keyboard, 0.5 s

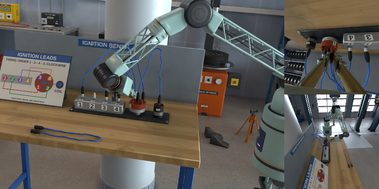R -17 557 1535, 35 52 78, -91 0 41, 17. Base. Camera 692, 2 34 94, 100 -7 0

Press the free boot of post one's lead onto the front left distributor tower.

> f18 x17
